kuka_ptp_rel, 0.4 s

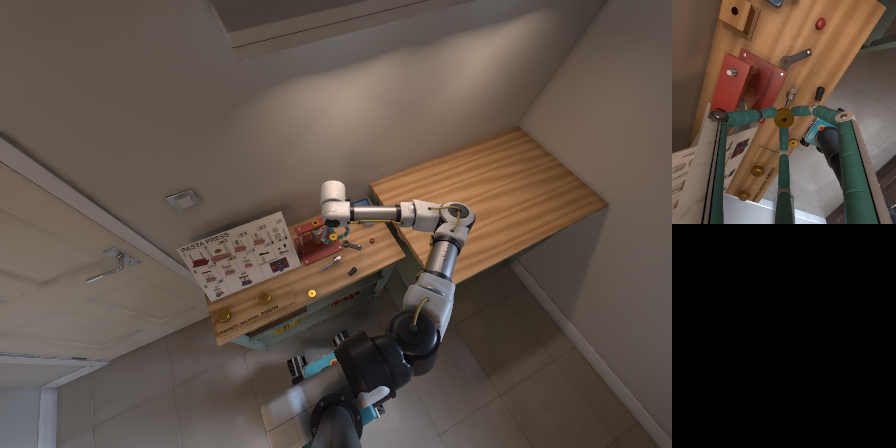R joints 70 58 -80 122 77 -89 -113, 489 -245 218, 0 0 -100, -100 8 0, 25, tips 0 -18 198, 17 9 199, -17 10 199. Torso joints 464. Camera 37 -39 1212, 44 -21 -87, -44 -90 0

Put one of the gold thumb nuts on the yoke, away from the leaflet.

PTP_REL {A1 4.13, A2 -4.77, A3 1.27, A4 -13.54, A5 3.07, A6 -2.56, A7 -33.87}
GRIP(10.3)
